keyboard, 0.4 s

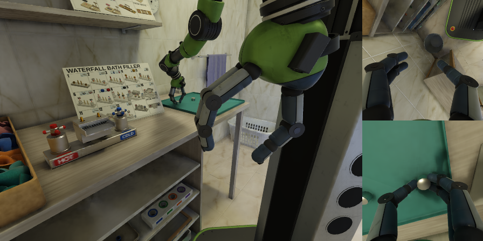R -30 280 1053, -5 100 -3, -84 -6 -54, 18, tips 0 -18 145, 12 17 146, -12 17 147. L 67 112 198, -38 93 -2, 93 38 4, 60, tips 0 39 145, 12 -38 146, -12 -38 146. Base. Camera 314, -1 36 93, 100 2 0

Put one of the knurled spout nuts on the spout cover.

R> a33 r30 s53 q15 x15 thumb 0 6 -4 index 0 -5 -3 middle 0 -4 -3
